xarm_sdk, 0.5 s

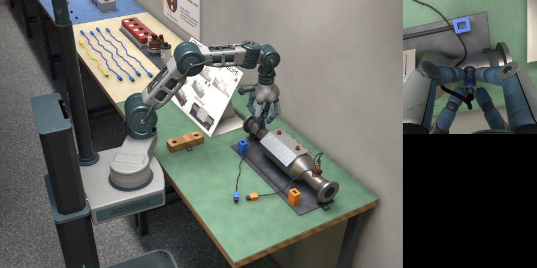R 610 47 142, 0 0 -100, 78 63 0, 28, tips 0 -24 157, 23 0 158, 0 24 157, -23 0 158. Base. Camera -210 -1246 1118, 33 75 -57, 92 -40 0
arm.set_servo_cartesian([610.0, 47.4, 142.4, 179.8, -0.1, 129.1])
arm.set_gripper_position(150)
arm.move_thumb(0.0, -23.6, 157.1)
arm.move_index(23.5, 0.0, 157.5)
arm.move_middle(0.0, 23.8, 157.1)
arm.move_ring(-23.4, 0.0, 157.5)
base.move(0.0, 0.0, 0.0)

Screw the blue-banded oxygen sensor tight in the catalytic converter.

arm.set_servo_cartesian([610.2, 48.4, 142.4, 179.8, -0.1, 152.3])
arm.set_gripper_position(142)
arm.move_thumb(0.0, -20.5, 158.0)
arm.move_index(20.9, 0.0, 157.5)
arm.move_middle(0.0, 21.8, 157.1)
arm.move_ring(-20.8, 0.0, 157.5)
base.move(0.1, 0.0, 0.0)
